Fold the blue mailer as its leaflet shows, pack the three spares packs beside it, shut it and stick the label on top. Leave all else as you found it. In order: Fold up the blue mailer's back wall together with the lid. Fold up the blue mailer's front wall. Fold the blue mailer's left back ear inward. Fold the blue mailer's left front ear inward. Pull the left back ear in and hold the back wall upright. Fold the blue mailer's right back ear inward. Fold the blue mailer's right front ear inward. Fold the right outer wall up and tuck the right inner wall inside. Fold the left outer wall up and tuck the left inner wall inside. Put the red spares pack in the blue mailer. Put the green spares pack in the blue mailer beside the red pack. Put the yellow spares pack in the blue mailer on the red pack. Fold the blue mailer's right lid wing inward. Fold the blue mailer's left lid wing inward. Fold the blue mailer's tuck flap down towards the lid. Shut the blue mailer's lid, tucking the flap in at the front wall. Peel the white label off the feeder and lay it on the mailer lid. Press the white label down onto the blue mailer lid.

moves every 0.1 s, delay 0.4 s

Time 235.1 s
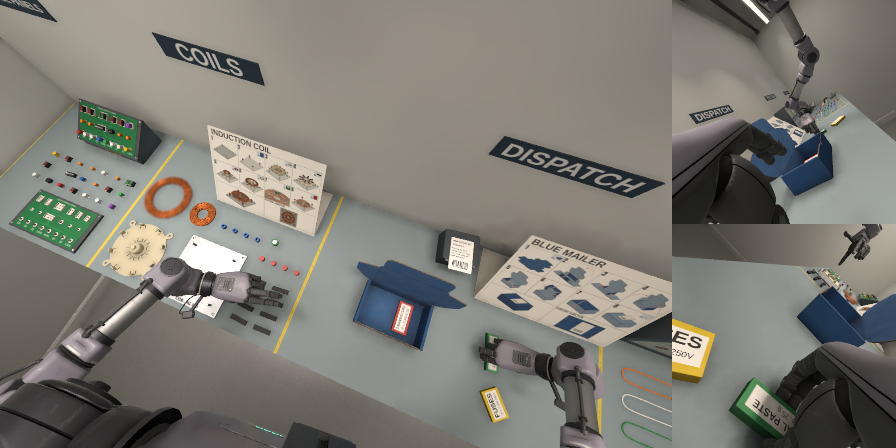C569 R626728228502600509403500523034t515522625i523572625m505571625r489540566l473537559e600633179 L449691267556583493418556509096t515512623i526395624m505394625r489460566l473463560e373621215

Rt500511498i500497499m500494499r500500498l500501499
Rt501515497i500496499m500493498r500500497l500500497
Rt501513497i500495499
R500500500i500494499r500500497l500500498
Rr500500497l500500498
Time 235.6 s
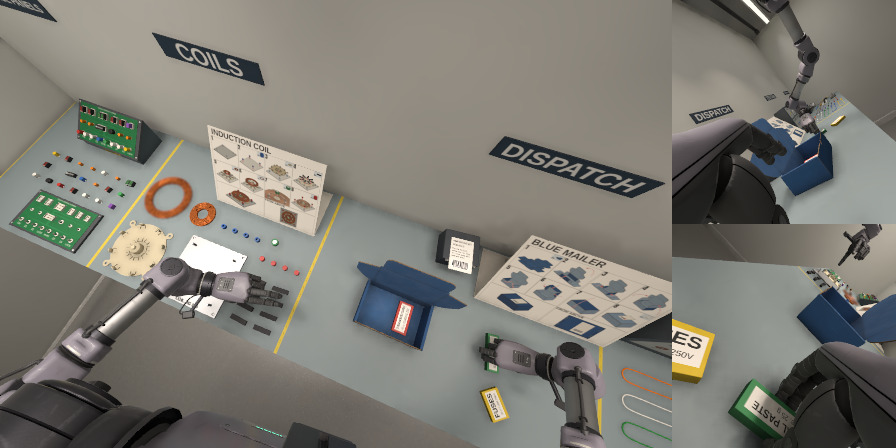C569 R626728228502600509403500523032t515523624i523570625m505569625r489540565l473537559e600633179 L449691267556583493418556509096t515512623i526395624m505394625r489460566l473463560e373621215

Rt501511498l500500498
Rr500500497l500500498
hold
R500497500r500501497l500501498
R501485500
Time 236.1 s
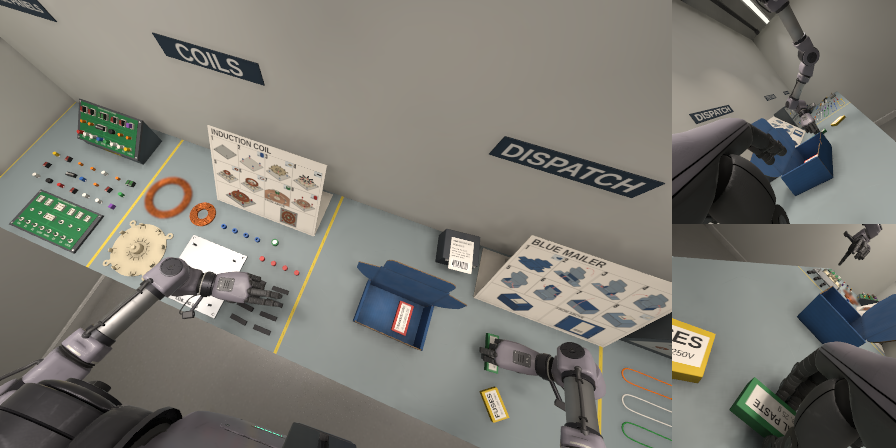C569 R626728228502600509403500523031t515524624i523570625m505569625r489541561l473537555e600633179 L449691267556583493418556509096t515512623i526395624m505394625r489460566l473463560e373621215

R501471500
R501464499m500494498r500501498l500501499
R499463500
R491468502500501501500
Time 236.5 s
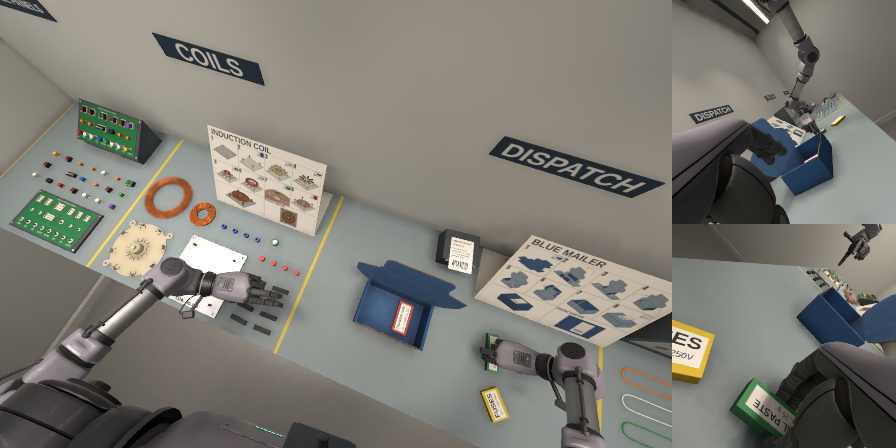C569 R626725228502600509403500523031t515523624i522569625m505569625r488541557l473538553e601632177 L449691267556583493418556509096t515512623i526395624m505394625r489460566l473463560e373621215

R480474503500502501500r500501500l500501499
R464482505501504502500
R452489507501505502500
R446493509501505502500
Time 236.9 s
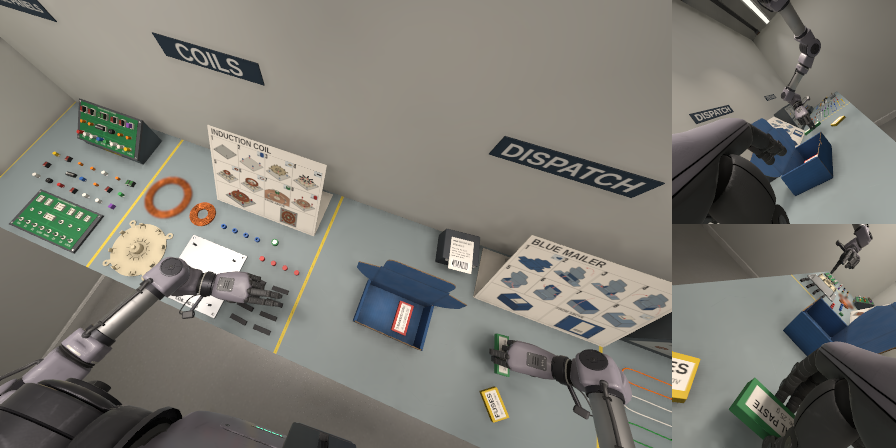C569 R623709228502600508403500524031t515523624i522569625m505569625r488542556l473539552e608621166 L449691267556583493418556509096t515512623i526395624m505394625r489460566l473463560e373621215

R446494511501505502500
R448495514501504502500
R449496518501503502500
R449498522
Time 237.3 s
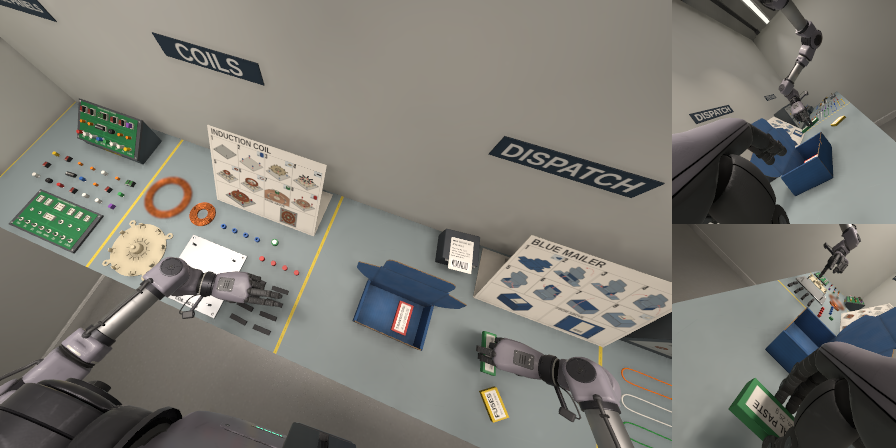C569 R606705231501600509404498530031t515523624i522569625m505569625r488543556l472540551e607617157 L449691267556583493418556509096t515512623i526395624m505394625r489460566l473463560e373621215

R451500524500502501500
R450500526
R450500526500501501500
R452500525501501500500
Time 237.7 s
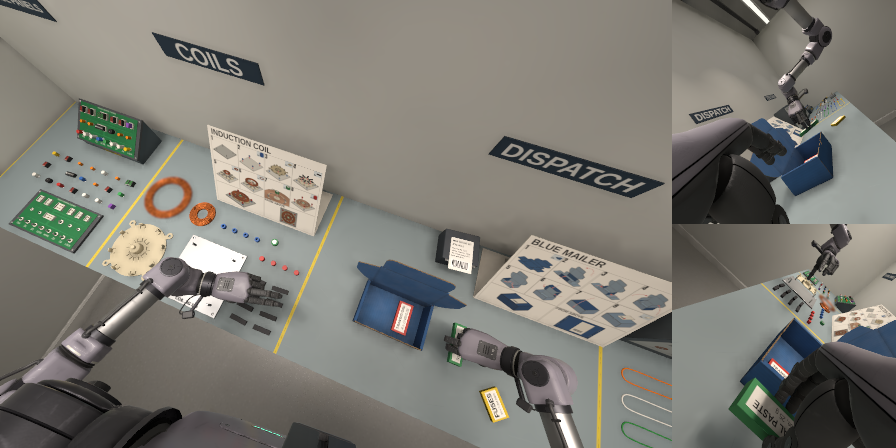C569 R584703238499600510406496534031t515523624i522569625m505569625r488543556l472540551e592629154 L449691267555583493418556509096t515512623i526395624m505394625r489460566l473463560e373621215

R452500525501502500500
R450500525
R453500524500501501500
R471500516
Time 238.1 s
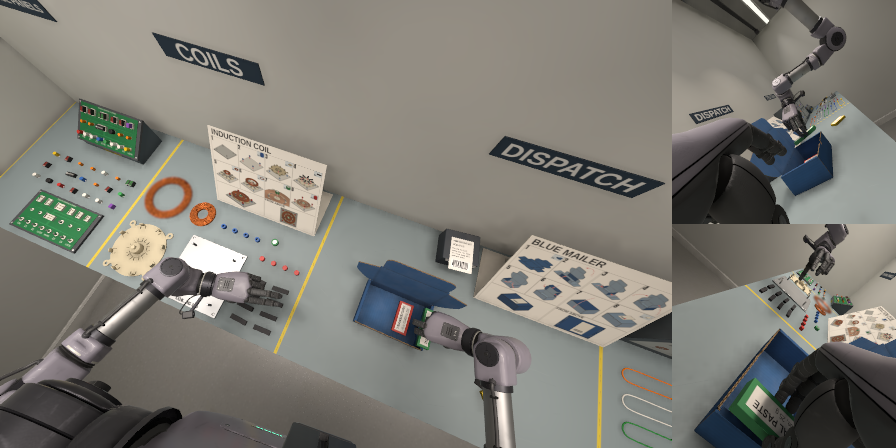C569 R560703250499599510407495536031t515523624i522569625m505569625r488543556l472540551e563645162 L449691267555583493418556509096t515512623i526395624m505394625r489460566l473463560e373621215

R490500505
hold
hold
R495514502
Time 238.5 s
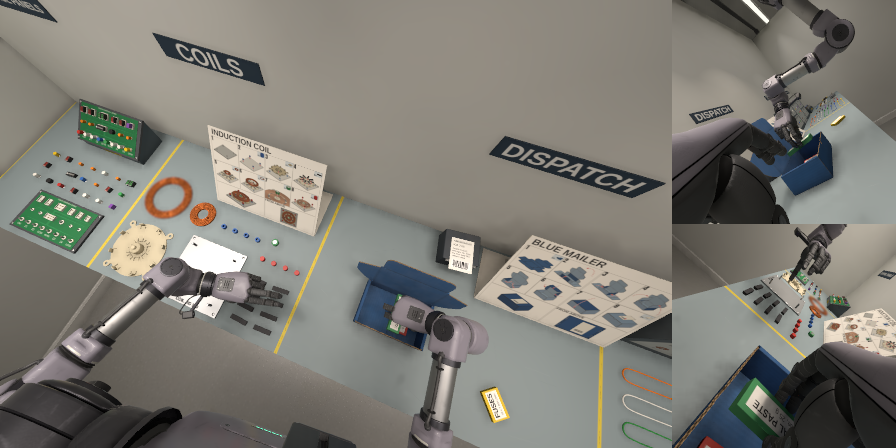C569 R545703258498599511408494538031t515523624i522569625m505569625r488543556l472540551e536650174 L448691267555583493417556509096t515512623i526395624m505394625r489460566l473463560e373621215

R490528504
R488533505
R489533505
R493531503
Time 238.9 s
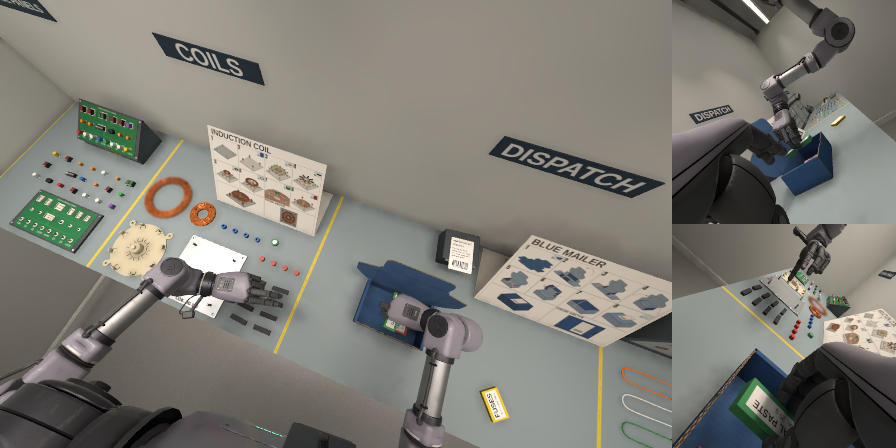C569 R544705258498599510408494538031t515523624i522569625m505569625r488543556l472540551e535650175 L449691267556583493418556509096t515512623i526395624m505394625r489460566l473463560e373621215

R497527501500500499500
R500522500
R500516500499500498500
R500508500
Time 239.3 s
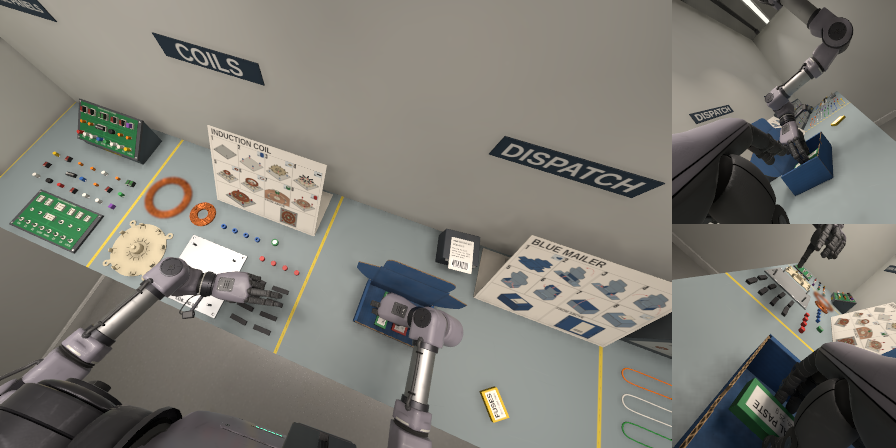C569 R539719260498599510408494538031t515523624i522569625m505569625r488543556l472540551e532650179 L449691267556583493418556509096t515512623i526395624m505394625r489460566l473463560e373621215

hold
hold
Rt501509498i500496499m500496499
Rt500503500i500499500m500498500
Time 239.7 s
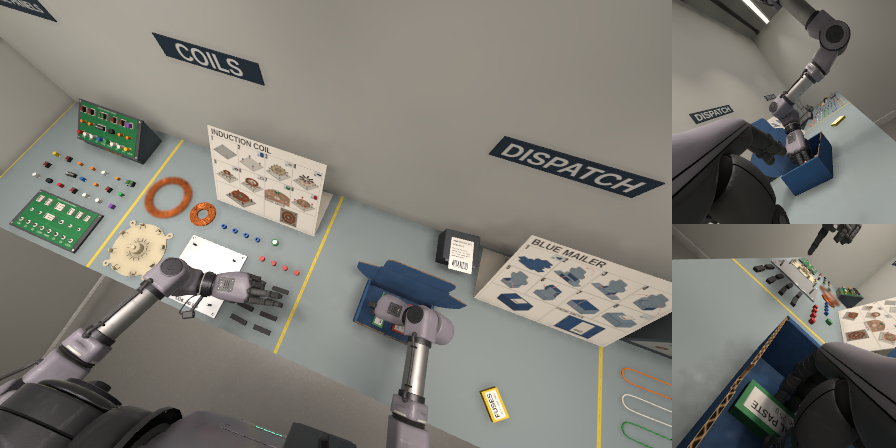C569 R539726260500600509407496538031t515523624i522569625m505569625r488543556l472540551e533651182 L449691267556583493418556509096t515512623i526395624m505394625r489460566l473463560e373621215

Rt500499500i500501500m500501500
hold
Rt500499500i500501500m500501500
Ri500501500m500501500
Rt500497500i500503500m500503500
Rt500493500i501507500m500507500r500499503l500499502
Rt500494500r500499505l500499504
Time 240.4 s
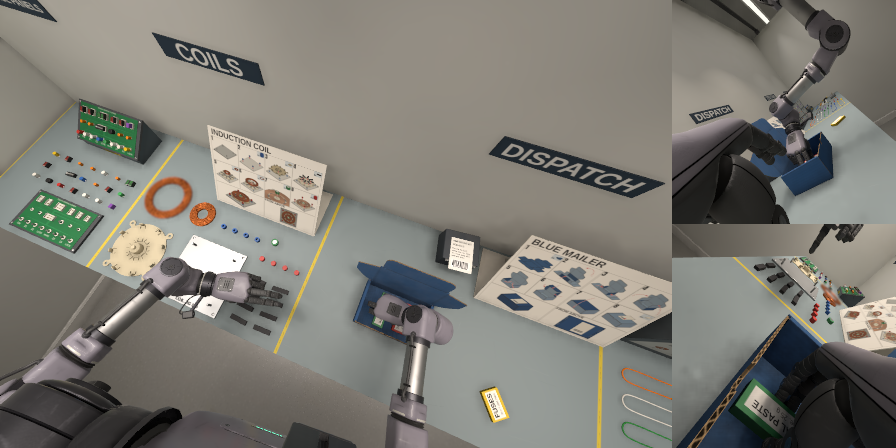C569 R539727260500600509407497538035t515521624i523571625m505571625r488543556l472540551e533651182 L449691267556583493418556509096t515512623i526395624m505394625r489460566l473463560e373621215

Rt500497500i500504500r500499505l500499504
Rr500499505l500499505
Rr500499505l500499504
R500498500r500499504l500499504
R501485500r500499503
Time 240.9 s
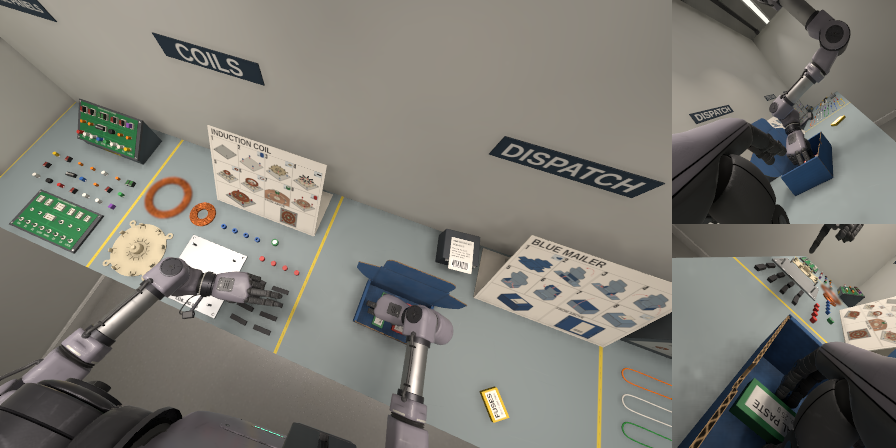C569 R539727260500600509407497538047t515515624i523578625m505577625r488542560l473539555e533651182 L449691267556583493418556509096t515512623i526395624m505394625r489460566l473463560e373621215

R503470499
R508462497501500501500
R514461494t500499500i500502500m500502500
R521464489500499501500t500495500i500505500m500505500
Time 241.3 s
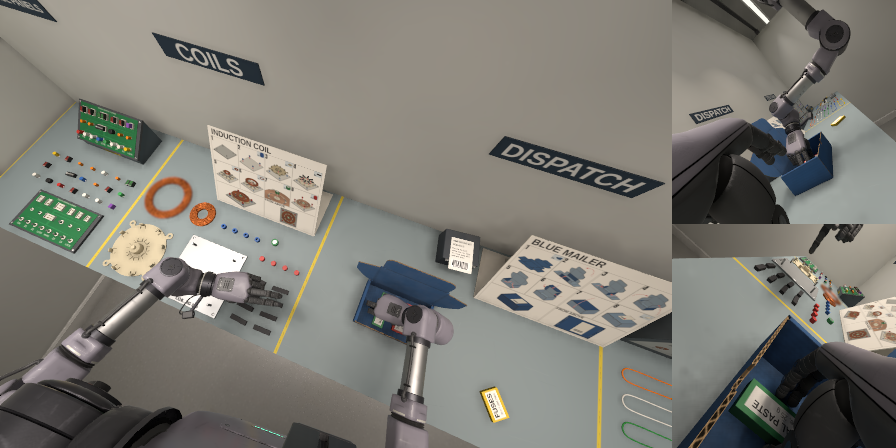C569 R540724260500600509407497538047t515516624i523578625m505578625r489541565l473537559e532651181 L449691267556583493418556509096t515512623i526395624m505394625r489460566l473463560e373621215

R526473484500498501500t500492500i501508500m500508500
R533483475500496500500t500489500i501510500m500510500
R539493468499494500500t500491500i501508500m500509500
R541498465499493500500
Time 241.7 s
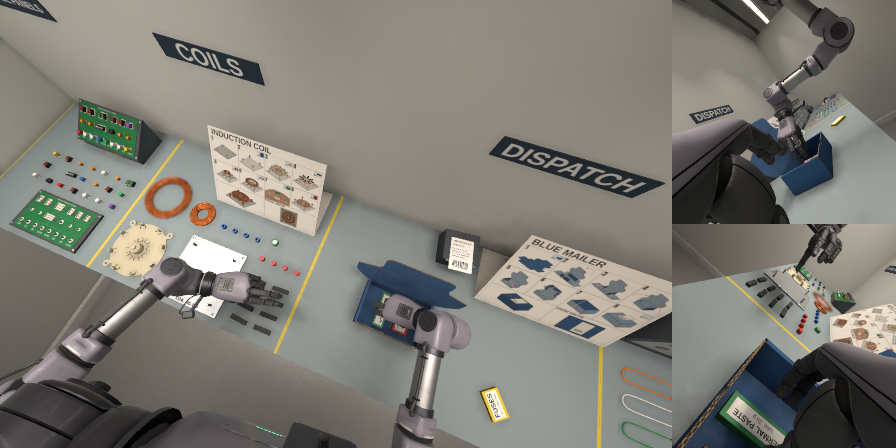C569 R545708257499599510407495537050t515515624i523580626m505580625r489540566l473537560e536650175 L449691267556583493418556509096t515512623i526395624m505394625r489460566l473463560e373621215

R542498464500493499500m500502500
R542498463500493499500
R541499465500493500500
R541499466500493500500
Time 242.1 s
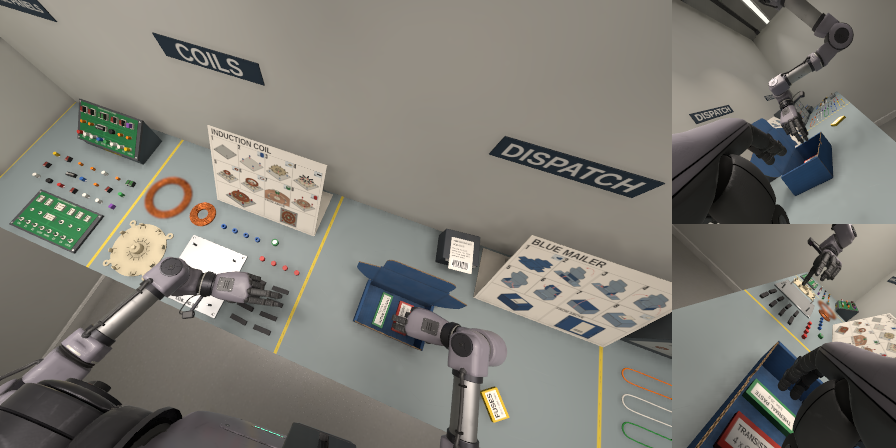C569 R560703245499600509405496530071t515504625i524590626m505590625r489540566l473537560e561645161 L449691267556583493418556509096t515512623i526395624m505394625r489460566l473463560e373621215

R541499465500492499500
R542501464500491499500
R541503465500490499500
R541506465500488499500
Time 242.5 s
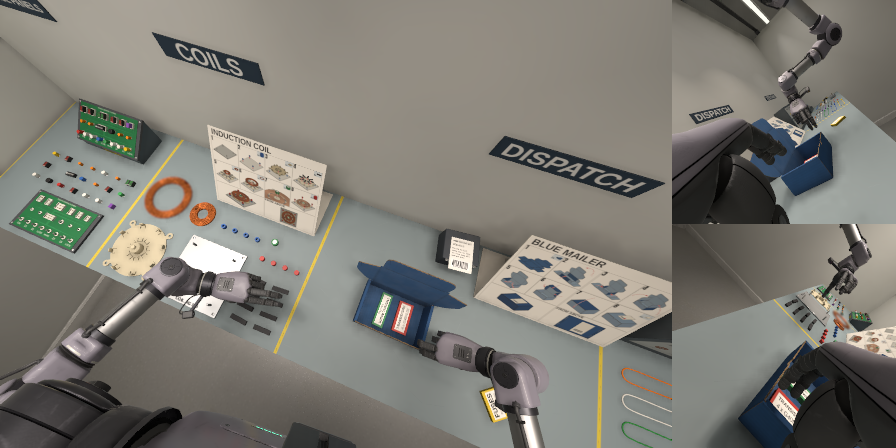C569 R578703230499600509402497520073t515503624i524590626m505591625r489540566l473537560e590627149 L449691267556583493418556509096t515512623i526395624m505394625r489460566l473463560e373621215

R540509465500486499500
R540510466499485499500
R540511465499485499500
R539510466500485499500
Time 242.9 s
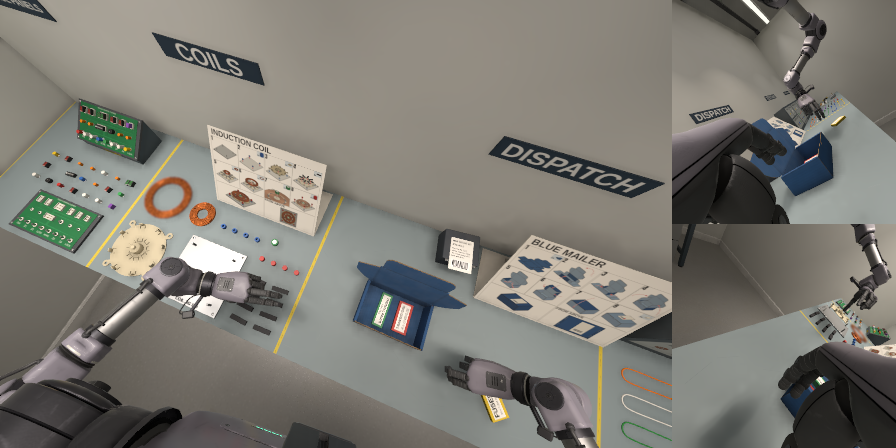C569 R596704214499600509400498504073t515503624i524590626m505591625r489540566l473537560e609608149 L449691267556583493418556509096t515512623i526395624m505394625r489460566l473463560e373621215

R538510468500486499500
R524506480499491499500
R508503492499496500500
hold
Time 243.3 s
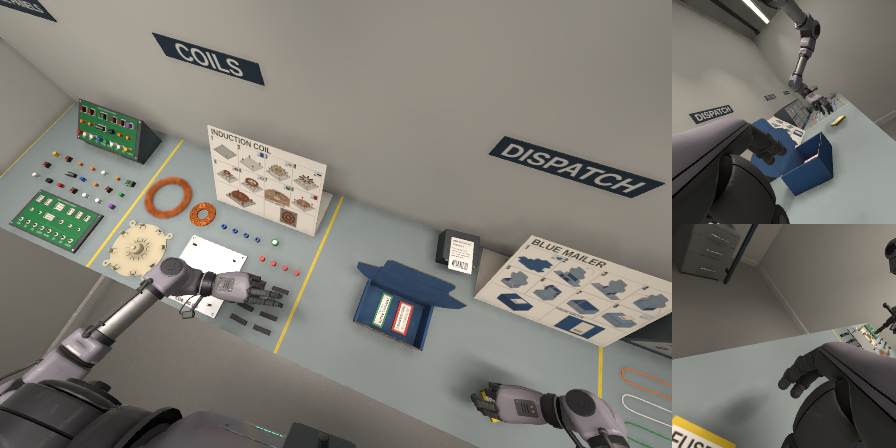C569 R613708200498600509401499483073t515503624i524590626m505591625r489540566l473537560e612604151 L449691267556583493418556509096t515512623i526395624m505394625r489460566l473463560e373621215

hold
R503515501500500499500
R505529501
R501533501
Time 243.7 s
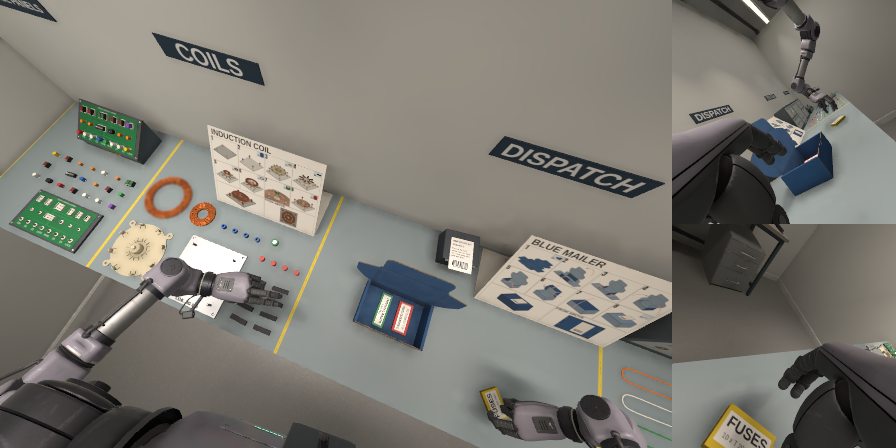C569 R619710194497600509403499474073t515503624i524590626m505591625r489540566l473537560e612606152 L449691267556583493418556509096t515512623i526395624m505394625r489460566l473463560e373621215

R501528500
R501523500
R500520501
R500512501
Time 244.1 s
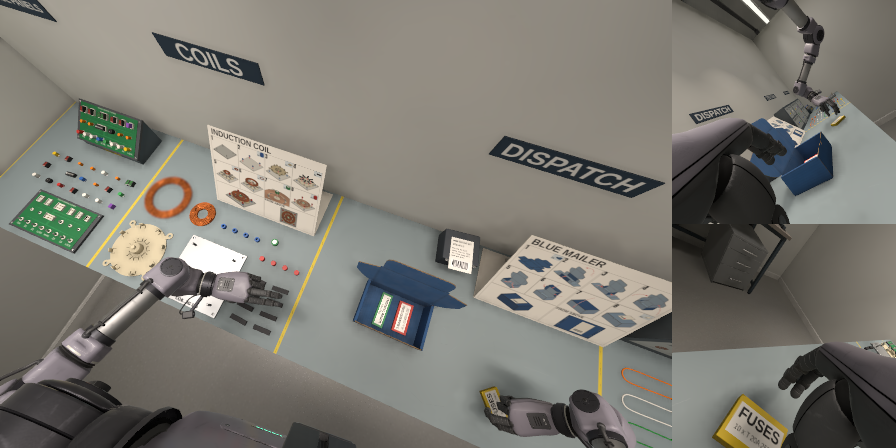C569 R620721195497600509403500474073t515503624i524590626m505591625r489540566l473537560e605618155 L449691267555583493418556509096t515512623i526395624m505394625r489460566l473463560e373621215

R500504500
hold
Rt500501500i500499500m500498500
Rt500505500i500496500m500495500
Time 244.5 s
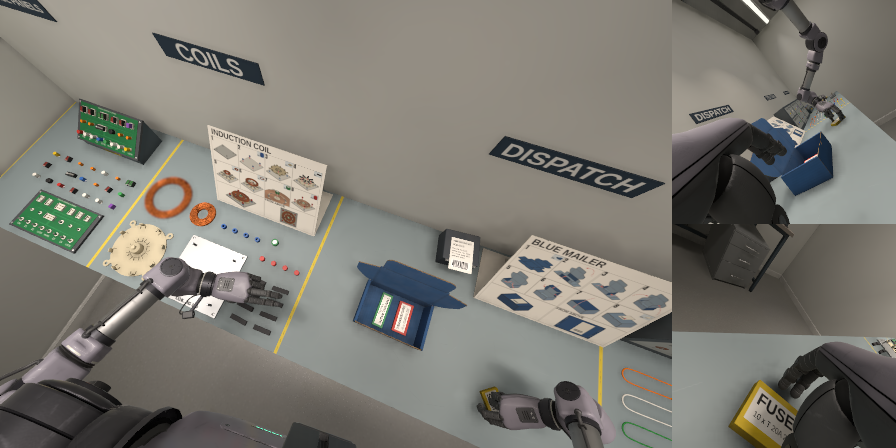C569 R621728195498600509403500474073t515503624i524590626m505591625r489540566l473537560e600626161 L449691267556583493418556509096t515512623i526395624m505394625r489460566l473463560e373621215

hold
Rt500504500i500496500m500495500
Rt500504500i500496500m500495500
Rt500504500i500496500m500495500
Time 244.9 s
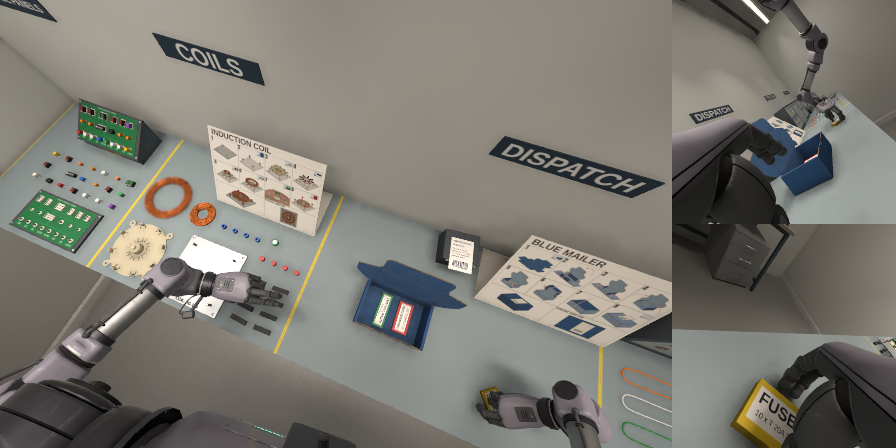C569 R621728195498600509403500474068t515505625i524588626m505588625r489540566l473537560e600627161 L449691267556583493418556509096t515512623i526395624m505394625r489460566l473463560e373621215

Rt500504500i500495500m500495500
Rt500504500i500495500m500495500
Rt500504500i500495500m500495500
Rt500504500i500495500m500495500
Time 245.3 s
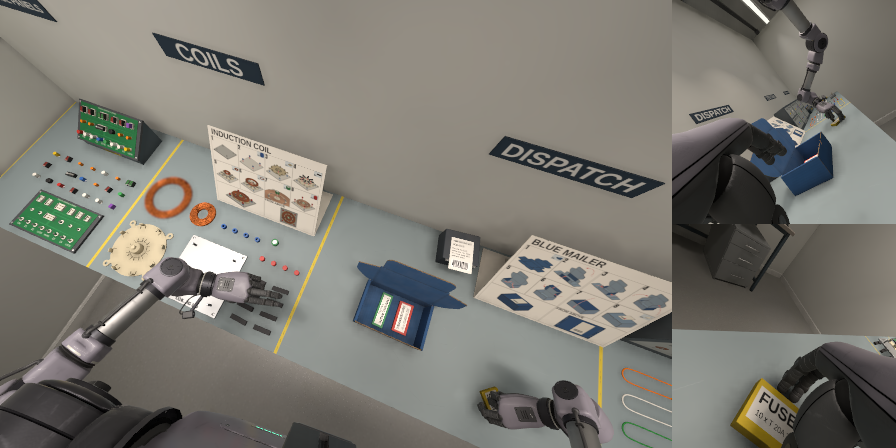C569 R621728195498600509403500474059t515509625i524584626m505582625r489540566l473537560e600626160 L449691267556583493418556509096t515512623i526395624m505394625r489460566l473463560e373621215

Rt500499500i500495500m500498500
Rt500499500i499495500m500501500
Rt500503500i500499500m500498500
Rt501510499i500499499m500496499r500500498l500500498
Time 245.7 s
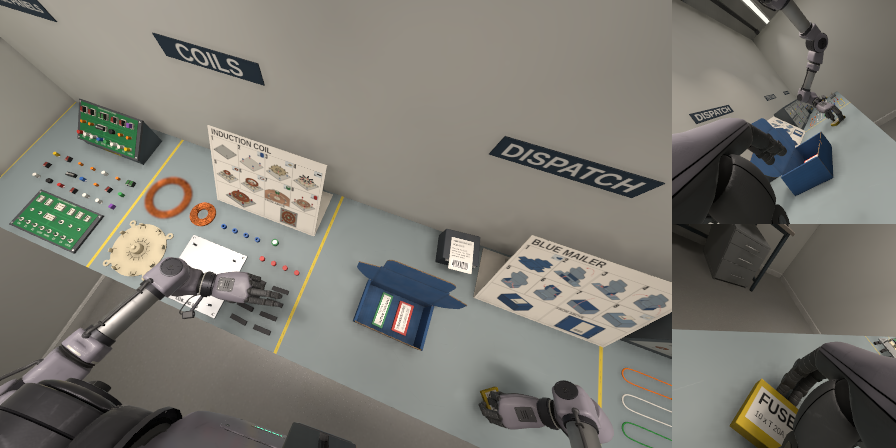C569 R621728195498600509403500474050t515513625i523578626m505577626r489540566l473537560e600626160 L449691267556583493418556509096t515512623i526395624m505394625r489460566l473463560e373621215

Rt501515498i500497499m500494498r500500497
Ri500495499l500500497
Ri499493500m500493499r500500497
Rr500500497l500500498
Rl500500498
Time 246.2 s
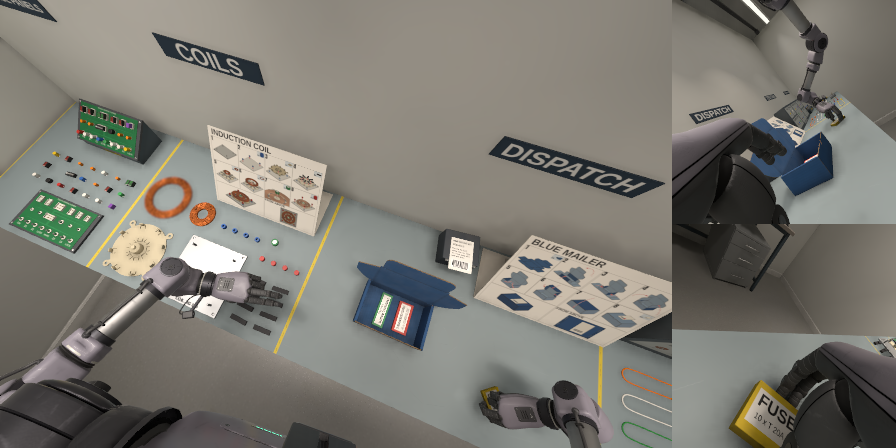C569 R621728195498600509403500474048t515513624i523577625m505576625r489540565l473537559e600626160 L449691267556583493418556509096t515512623i526395624m505394625r489460566l473463560e373621215

Rm500493498r500500497l500500498
hold
R501498500r500501497l500501498
R501485500
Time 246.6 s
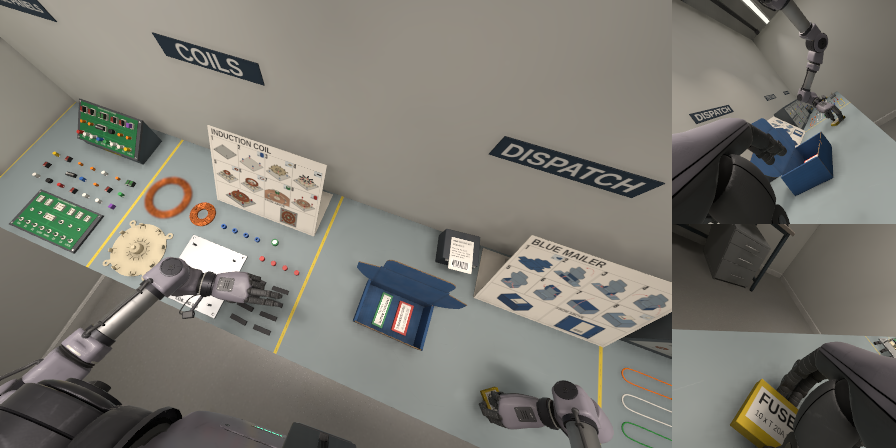C569 R621728195498600509403500474047t515514624i523576626m505576626r489540561l473537556e600626160 L449691267556583493418556509096t515512623i526395624m505394625r489460566l473463560e373621215

R501470500
R501462499i500494499r500501498l500501498
R499463501
R491470508500502501500
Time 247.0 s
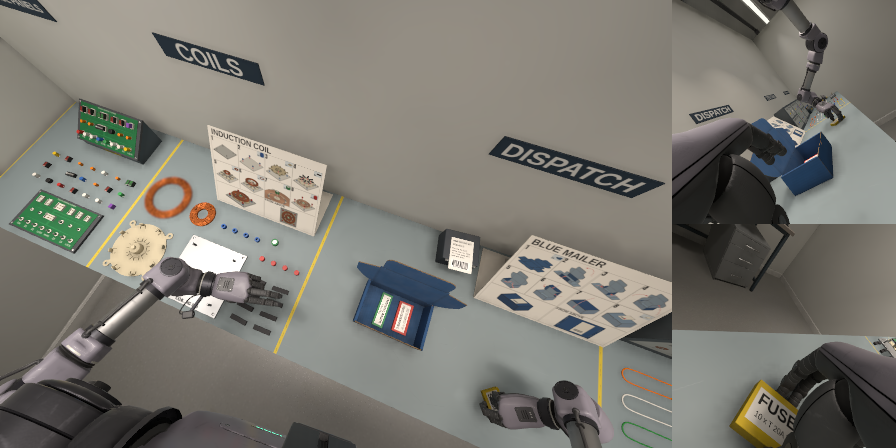C569 R621725195498600509403500475047t515514624i523576626m505576625r488541558l473538553e601624159 L449691267556583493418556509096t515512623i526395624m505394625r489460566l473463560e373621215

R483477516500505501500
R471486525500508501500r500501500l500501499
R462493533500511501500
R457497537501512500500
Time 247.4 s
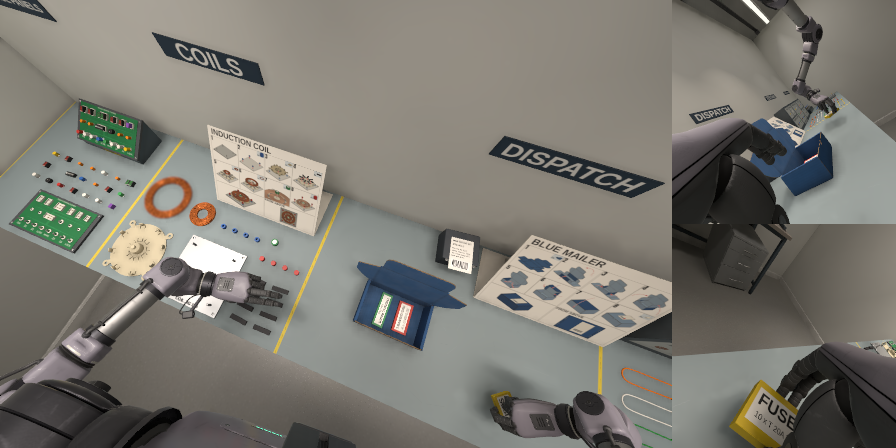C569 R620710196499600508403501475047t515514624i523576626m505576625r488542556l472539551e612607153 L449691267556583493418556509096t515512623i526395624m505394625r489460566l473463560e373621215

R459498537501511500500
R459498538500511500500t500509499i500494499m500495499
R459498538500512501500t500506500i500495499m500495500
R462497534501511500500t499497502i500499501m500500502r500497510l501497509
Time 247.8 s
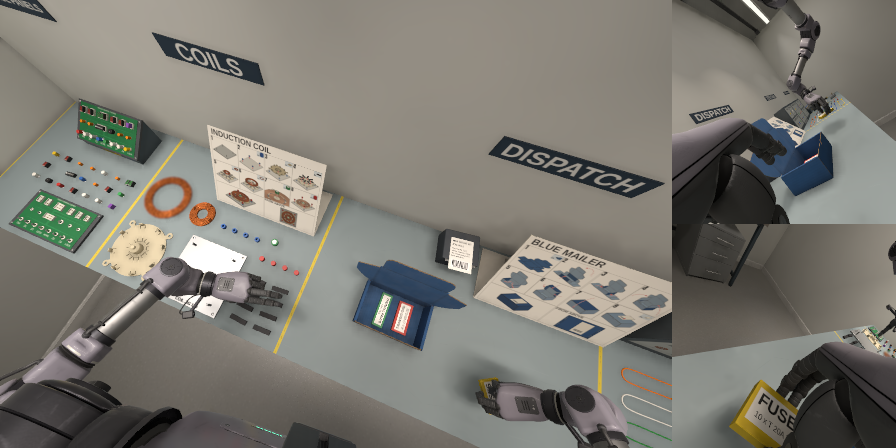C569 R603706211500600508400501492033t515523623i523571625m505571624r488543556l472540551e610607151 L449691267556583493418556509096t515512623i526395624m505394625r489460566l473463560e373621215

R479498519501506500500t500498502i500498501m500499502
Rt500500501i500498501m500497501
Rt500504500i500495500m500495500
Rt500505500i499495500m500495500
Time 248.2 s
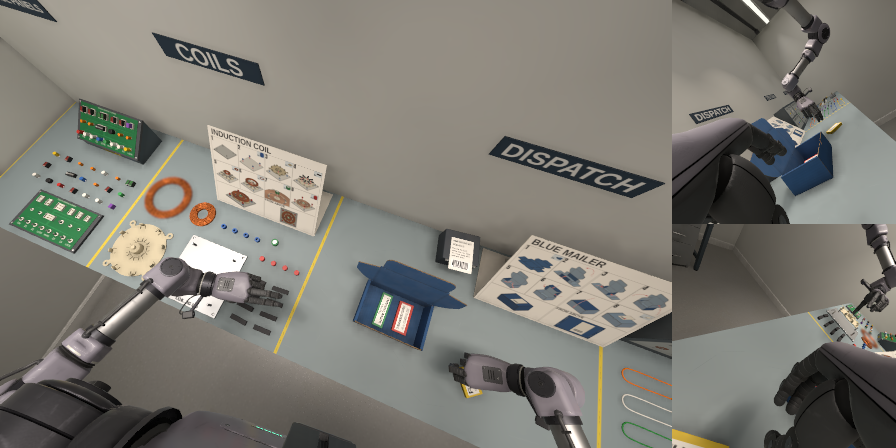C569 R587705225501600509400500507026t515526624i522568625m505567625r489541561l473538555e597622151 L449691267555583493418556509096t515512623i526395624m505394625r489460566l473463560e373621215

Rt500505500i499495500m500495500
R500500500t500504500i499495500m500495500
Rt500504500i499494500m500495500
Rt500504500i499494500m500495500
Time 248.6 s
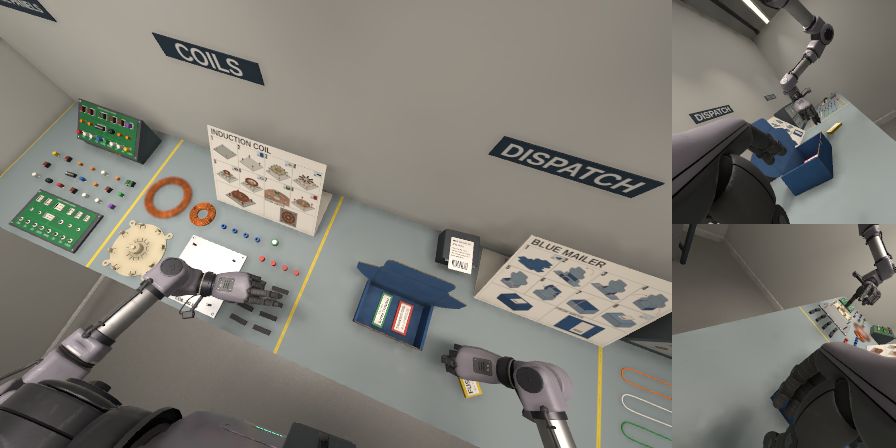C569 R587705225501600509400500508020t515529624i522563625m505563625r489540566l473537559e596624151 L449691267556583493418556509096t515512623i526395624m505394625r489460566l473463560e373621215

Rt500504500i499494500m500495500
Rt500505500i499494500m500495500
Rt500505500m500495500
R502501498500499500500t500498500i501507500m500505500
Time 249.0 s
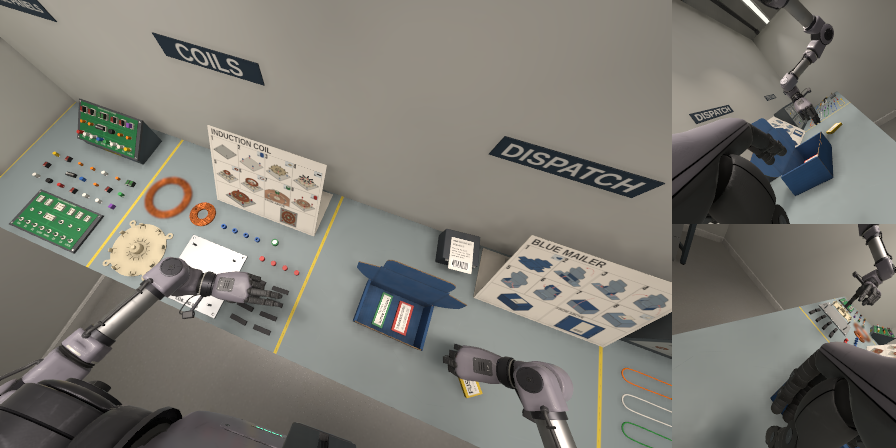C569 R587705225501600509400500507009t515534624i521557626m505557625r489540566l473537559e596624151 L449691267556583493418556509096t515512623i526395624m505394625r489460566l473463560e373621215

R508503494500497500500t500493500i501507499m500510500
R513504490500495500500t500489500i501509499m500514500
R515504488500494500500t500489500i501513500m500512500
R514505487500493500500t500489500i501515500m500512500
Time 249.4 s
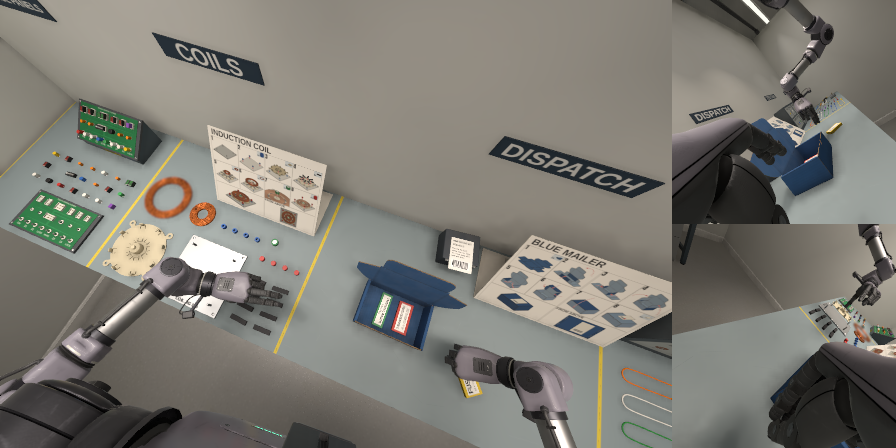C569 R587705225501600509400500507000t515538624i521552626m505553626r489540566l473537559e596624151 L449691267556583493418556509096t515512623i526395624m505394625r489460566l473463560e373621215

R514505488500493500500t500488500i501515500m500511500
R514505489500494500500t500488500i501513500m500511500
R514505489500494500500t500488500i501511500m500511500
R514505487499493500500t500488500i501511500m500511500
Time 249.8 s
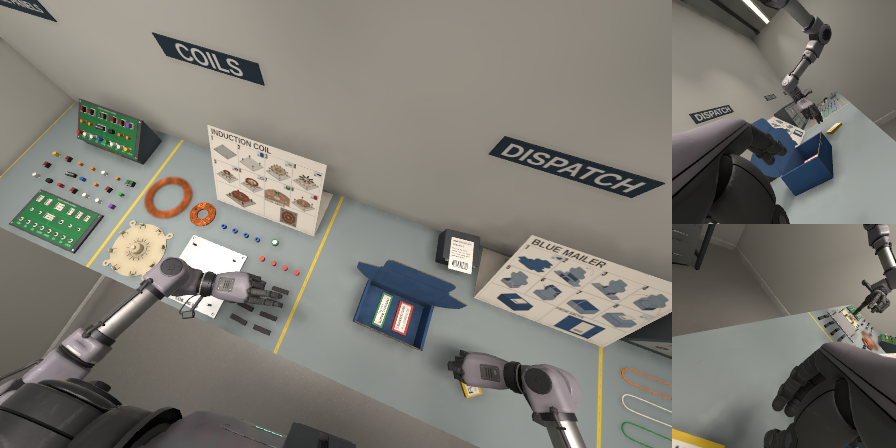C569 R593707220499600509400500497032t515524624i523570625m505571625r489540566l473537559e599621151 L449691267556583493418556509096t515512623i526395624m505394625r489460566l473463560e373621215

R514505487499493500500t500488500i501511500m500511500
R514505488500494500500m500508500
R514505488500494499500
R512504490500495499500
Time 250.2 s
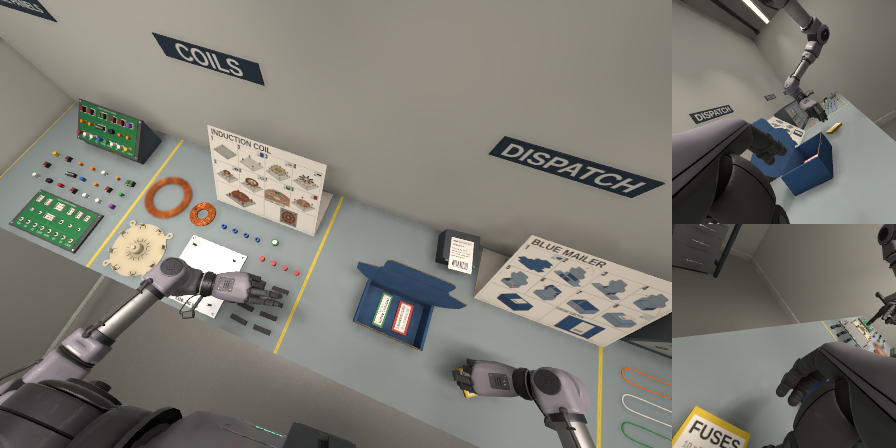C569 R599709215498600509401500487061t515509625i524585625m505584626r489540566l473537559e602619152 L449691267556583493418556509096t515512623i526395624m505394625r489460566l473463560e373621215

R506502495500497500500
hold
R500500500
hold
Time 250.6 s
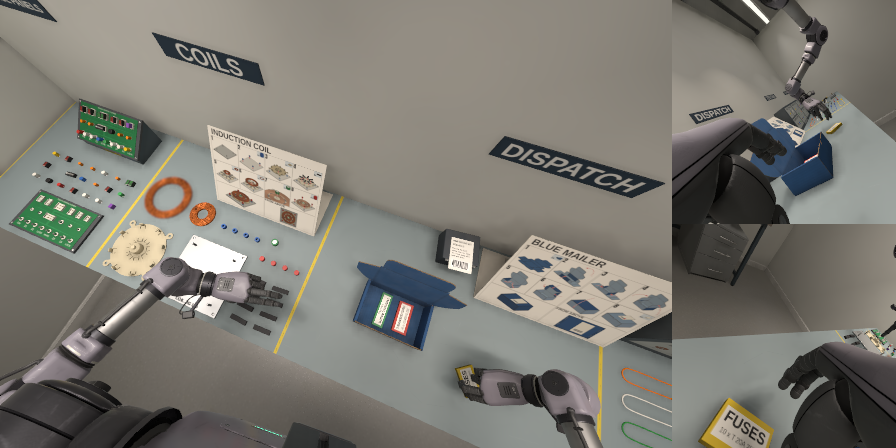C569 R604711210498600509402500480073t515503625i524590625m505590625r489540566l473537559e603618153 L449691267556583493418556509096t515512623i526395624m505394625r489460566l473463560e373621215

R500505500
R500518499500499500500
R499528498
R498529498
R499524499
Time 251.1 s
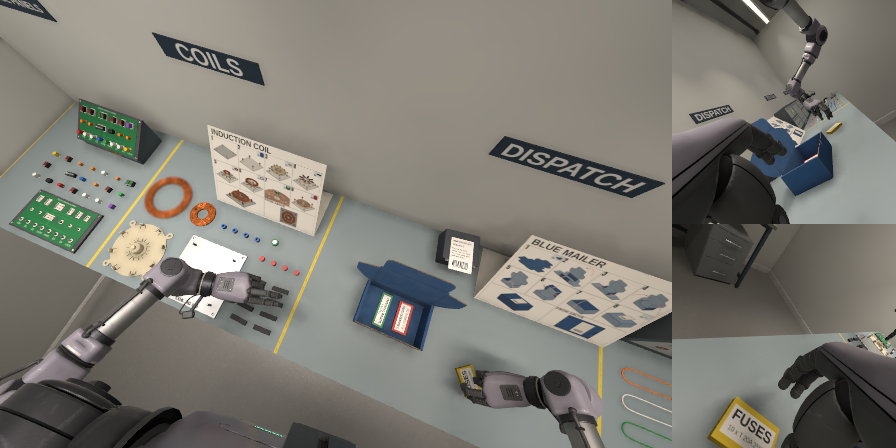C569 R605712210498600509402500479073t515502625i524590625m505591625r489540566l473537559e603619153 L449691267556583493418556509096t515512623i526395624m505394625r489460566l473463560e373621215

R500521500
R499516500
R499508500
hold
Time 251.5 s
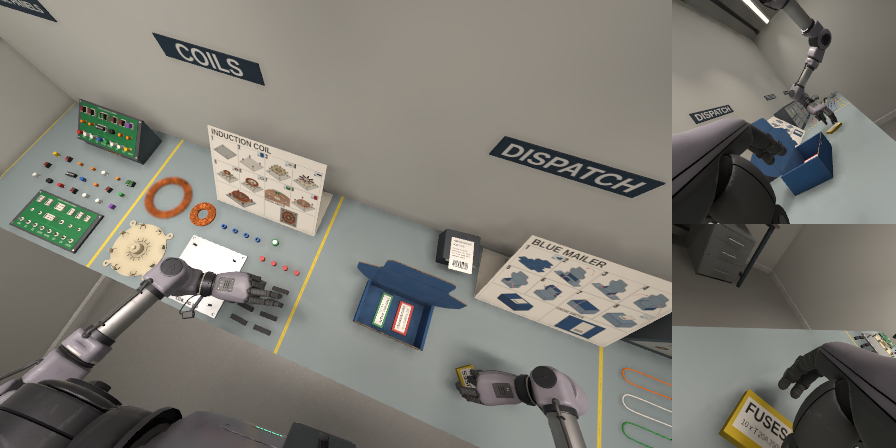C569 R604722209497600509402499478073t515502625i524590625m505591625r489540566l473537559e594630158 L449691267555583493418556509096t515512623i526395624m505394625r489460566l473463560e373621215

hold
R500500500500499500500t500502500i500497500m500497500
Rt500505500i500495500m500495500
hold
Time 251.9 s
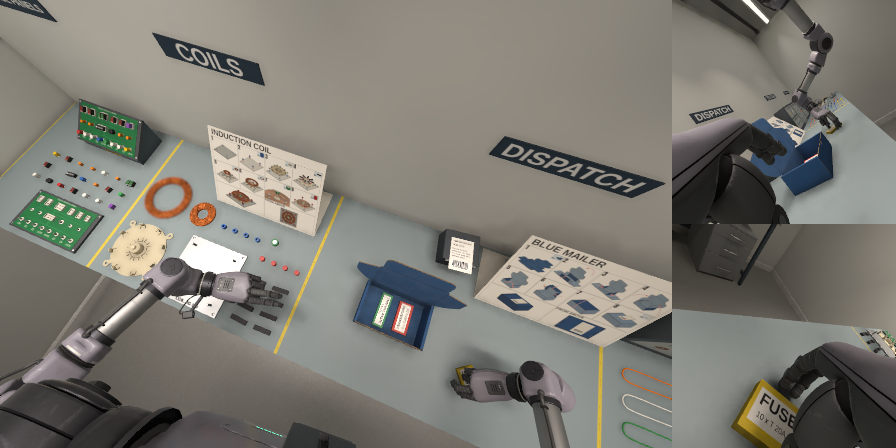C569 R604728209498600509402500478073t515502625i524590625m505591625r489540566l473537559e591633161 L449691267556583493418556509096t515512623i526395624m505394625r489460566l473463560e373621215

Rt500504500i500495500m500495500
Rt500504500i500495500m500495500
Rt500504500i500495500m500495500
Rt500504500i500495500m500495500
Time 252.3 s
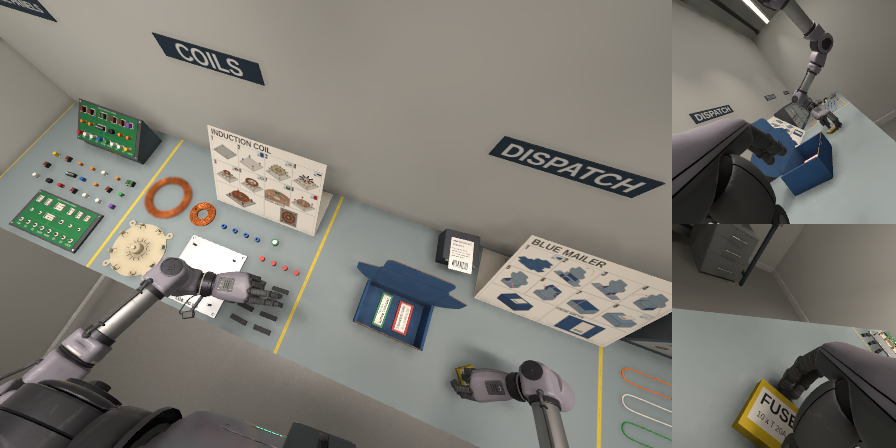C569 R604728209498600509403500477067t515505625i524587625m505587625r489540566l473537559e591633161 L449691267556583493418556509096t515512623i526395624m505394625r489460566l473463560e373621215

Rt500504500i500495500m500495500
Rt500504500i500495500m500495500
Rt500504500i500495500m500495500
Rt500499500i500495500m500494500
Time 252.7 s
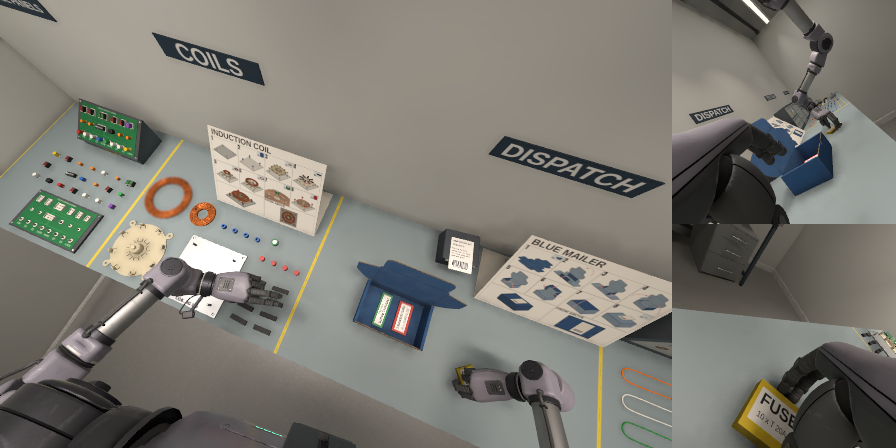C569 R604728209498600509403500477057t515510625i524581625m505581626r489540566l473537559e591633161 L449691267556583493418556509096t515512623i526395624m505394625r489460566l473463560e373621215

Rt500505500i500498500m500498499
Rt500511499i500497500m500497499r500500498l500501498
Rt501518498i500496499m500496498r500500497l500500497
Rt501516498i500495499m500494498
Rt501516498i499492499m500491498r500500497l500500498
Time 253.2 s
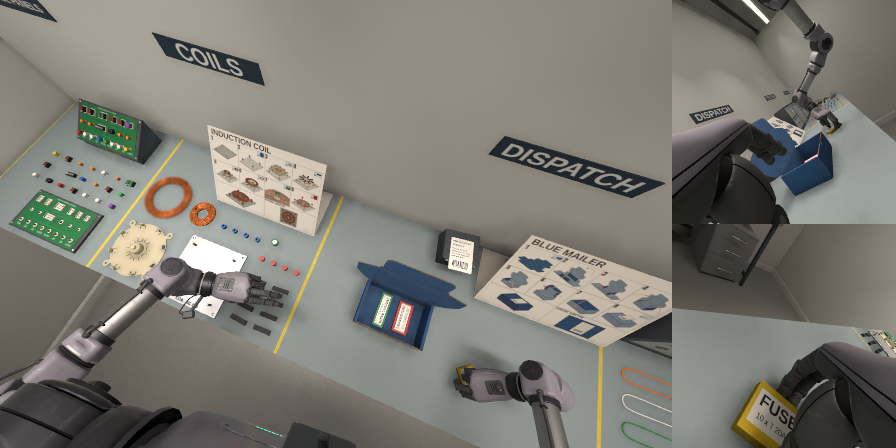C569 R604728209498600509403500477049t515511625i523576626m505575626r489540566l473537559e591633161 L449691267556583493418556509096t515512623i526395624m505394625r489460566l473463560e373621215

Ri499491499r500500497l500500498
Rl500500498
Rr500500497l500500498
hold
Rr500501497l500501498
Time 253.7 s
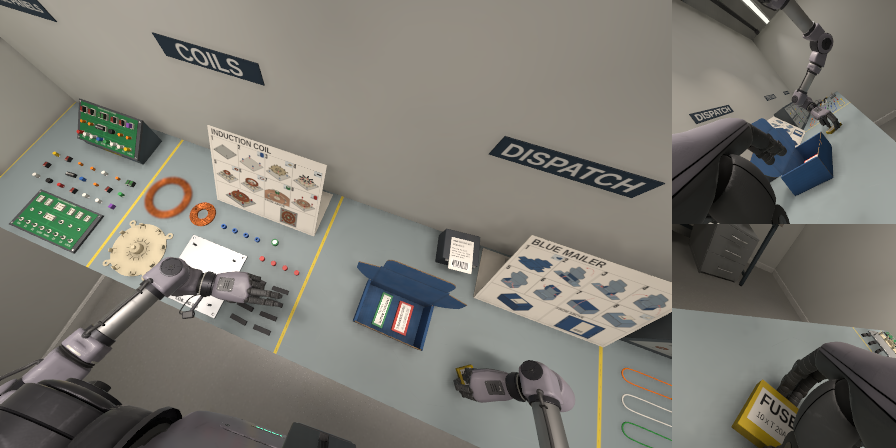C569 R604728209498600509403500477047t515514624i523576625m505576625r489540562l473537556e591633161 L449691267556583493418556509096t515512623i526395624m505394625r489460566l473463560e373621215

R501500500
R502500500
Rr500501499l500501498
hold
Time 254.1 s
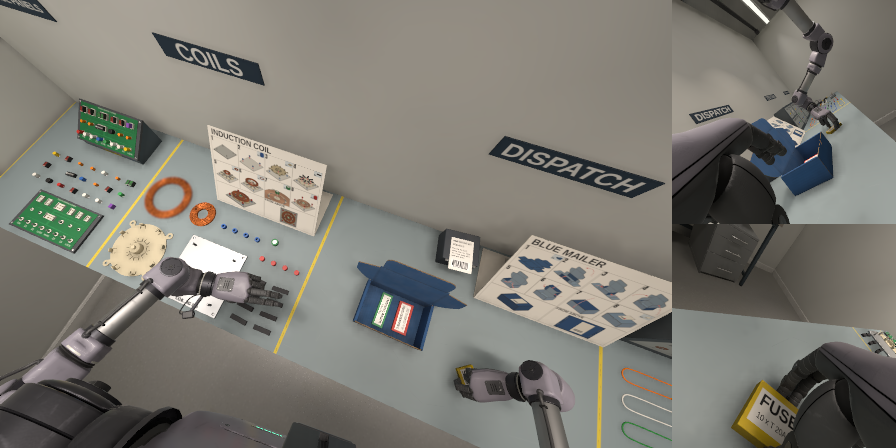C569 R604728209498600509403500477047t515514624i523576626m505576625r489540558l473538554e591633161 L449691267556583493418556509096t515512623i526395624m505394625r489460566l473463560e373621215

hold
R495490505500502500500t502516498r500501499l500501499
R490480509500503500500
R487475511500504500500
R486476512500504500500
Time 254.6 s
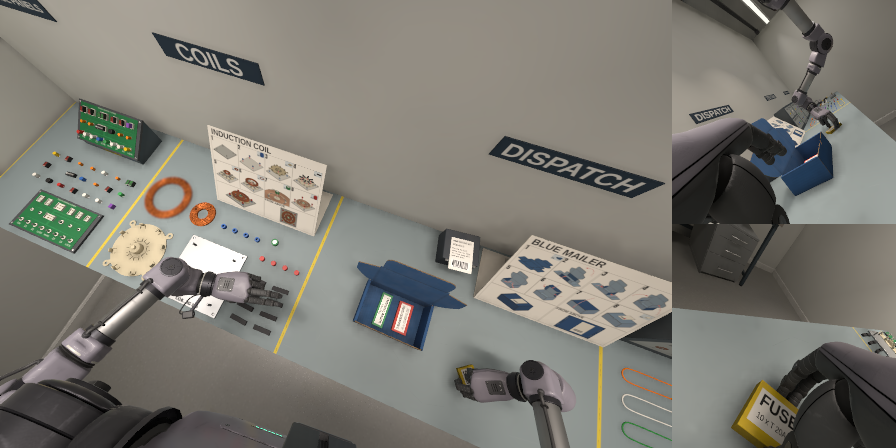C569 R605728209498600509403500477046t515514624i523576626m505576625r488542557l473539551e592633161 L449691267556583493418556509096t515512623i526395624m505394625r489460566l473463560e373621215

R484478514500506500500
R482479516500507500500
R479482519500508501500
R477484521500510501500
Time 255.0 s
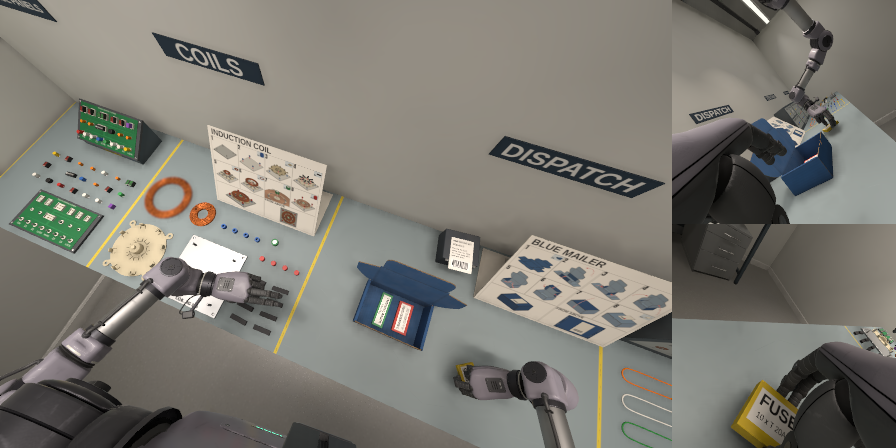C569 R600720213498600509402500482046t516514625i523576626m505576625r488543556l472540550e595628156 L449691267556583493418556509096t515512623i526395624m505394625r489460566l473463560e373621215

R476485522500511500500
R475486522500510500500
R474488523501510500500
R473490524501510500500
